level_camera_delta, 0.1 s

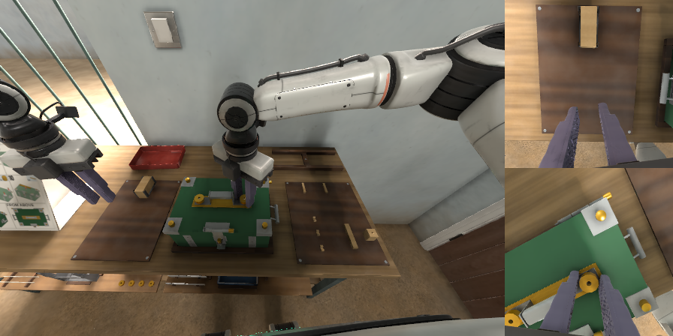R -22 385 261, 0 100 0, 80 0 -60, 29. L -391 366 250, 0 100 -1, 99 0 15, 28. Base. Head -6 46. Camera 1318, 0 72 70, 100 0 0

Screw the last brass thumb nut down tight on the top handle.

R500500500500448500500 L500500500 B500500500
